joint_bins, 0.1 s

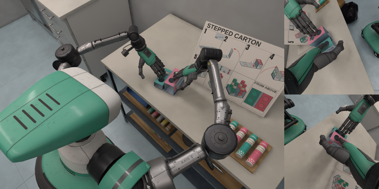R joints 112 31 -87 71 -71 85 128, 597 -111 93, 3 -29 -96, -5 96 -29, 62, tips 90 72 72, 27 143 97, 5 155 100, -18 145 97, -38 123 85. L joints 101 45 -77 88 98 -83 -36, 563 163 61, -4 29 -96, -19 94 29, 62, tips 90 -72 73, 27 -144 97, 5 -155 101, -18 -144 98, -39 -125 83. Torso joints 146. Base. Camera 59 -368 878, 37 44 -82, 65 -75 -10

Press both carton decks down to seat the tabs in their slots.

128 128 128 128 128 128 128 125 128 128 128 128 128 128 128 128 128 128 128 128 128 128 128 128 128 128 128 128 128 128 125 128 128 128 128 128 128 128 130 129 128 128 128 128 128 128 128 128 128 128
